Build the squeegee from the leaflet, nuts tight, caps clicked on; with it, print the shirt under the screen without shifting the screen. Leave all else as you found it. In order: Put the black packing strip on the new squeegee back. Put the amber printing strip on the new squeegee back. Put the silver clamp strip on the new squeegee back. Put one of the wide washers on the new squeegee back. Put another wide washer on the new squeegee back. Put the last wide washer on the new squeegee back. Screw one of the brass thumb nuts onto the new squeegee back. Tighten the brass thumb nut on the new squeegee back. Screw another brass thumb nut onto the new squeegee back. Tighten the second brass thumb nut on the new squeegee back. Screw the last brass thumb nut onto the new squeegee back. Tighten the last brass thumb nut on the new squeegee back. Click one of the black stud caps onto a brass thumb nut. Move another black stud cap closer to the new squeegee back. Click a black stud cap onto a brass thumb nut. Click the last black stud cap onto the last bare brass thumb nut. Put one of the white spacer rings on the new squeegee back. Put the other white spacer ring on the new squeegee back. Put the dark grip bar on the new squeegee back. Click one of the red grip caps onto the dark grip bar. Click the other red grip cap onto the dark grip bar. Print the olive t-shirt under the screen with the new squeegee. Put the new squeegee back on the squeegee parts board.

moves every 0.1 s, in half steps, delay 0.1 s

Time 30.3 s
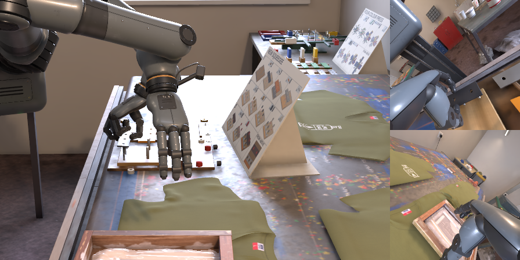C519 R494615551500600500521500402096t517487622i529606623m506607625r482607621e424533525 L453648675503600493597499523014t517475608i526433609m506455563r486457556e431558738

L500504500506500494500
L498506499
L498508499
L500506500501500498500
L500504500
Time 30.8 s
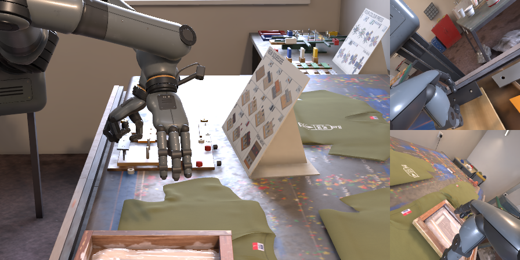C519 R494615551500600500521500402096t517487622i529606623m506607625r482607621e424533525 L453649675506600495597495523014t517475608i526433609m506455563r486457556e431557738

hold
Lt502494497i500506497
hold
hold
L500506500
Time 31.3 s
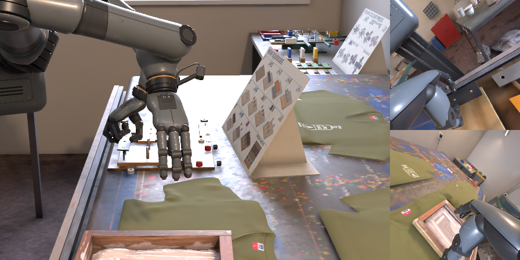C519 R494615551500600500521500402096t517487622i529606623m506607625r482607621e424533525 L453650674507600496597494523014t517475608i526433609m506455563r486457556e431557737

L500512500
L500520500
L500524500
L500526500
L500524500t501495498i500504499
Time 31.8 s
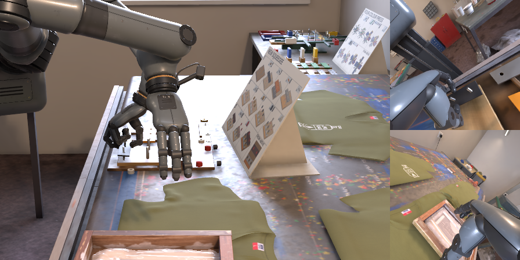C519 R494615551500600500521500402096t517487622i529606623m506607625r482607621e424533525 L454655675507600496597495523014t518475608i526433609m506455563r486457556e432561736

L498516499t500498500i500502500
L500508500t500501500i500499500
Lt500501500i500499500
Lt500502500i500498500
Lt500503500i500497500
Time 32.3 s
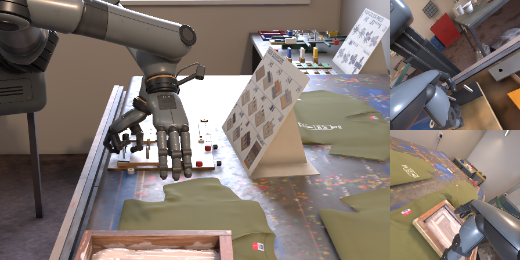C519 R494615551500600500521500402096t517487622i529606623m506607625r482607621e424533525 L453657674507600496597495523016t517476608i526432609m506455563r486457556e432562736

hold
hold
L499498502
L499494502
L500484500
L500472500t500503500i500498500m500500501r500500501
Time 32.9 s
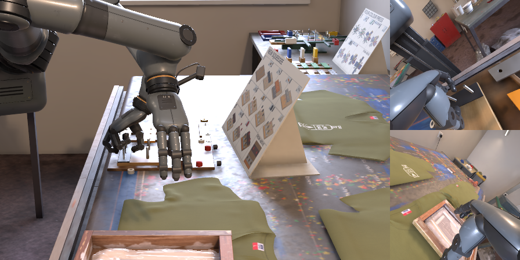C519 R494615551500600500521500402096t517487622i529606623m506607625r482607621e424533525 L453656675507600496597495523020t517479608i526429609m506455563r486457556e432561736

L502462508t500508501i501492501m500501505r500501505
L505458519501500503500t500509503i501491503m500500506
L515458543503502504500m500500506r500501505
L522462567503504504500m500500506r500501505
L530474587503504504500m500500505r500501505
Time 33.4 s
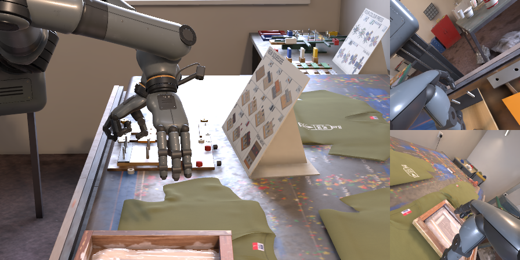C519 R494615551500600500521500402096t517487622i529606623m506607625r482607621e424533525 L456646681505600497597495522033t517488611i527420612m506456569r487459562e428555741

L531488597504504505500m500501504
L531504597503504506500
L530518587504504505500e498506504
L524524573504504505500m500500501e506512497
L518524554e507512495
